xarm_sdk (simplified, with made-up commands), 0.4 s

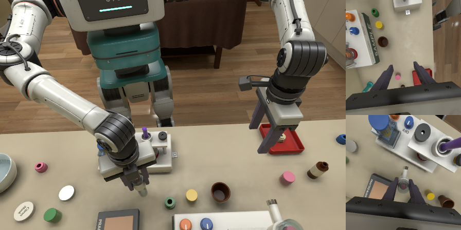R 575 -41 97, 0 0 -100, -13 99 0, 37. L 573 324 197, 0 0 -100, -98 21 0, 72. Base. Camera 819 29 663, -64 13 -76, 24 97 -4
right.set_servo_cartesian([574.7, -40.5, 97.4, 179.9, 0.2, -172.5])
right.set_gripper_position(247)
left.set_servo_cartesian([573.0, 324.3, 196.5, 179.9, 0.1, -102.4])
left.set_gripper_position(481)
base.move(0.0, 0.0, 0.0)

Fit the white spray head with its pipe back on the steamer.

right.set_servo_cartesian([574.1, -40.3, 121.2, 179.9, 0.2, -172.5])
right.set_gripper_position(208)
base.move(-0.2, 0.0, 0.0)
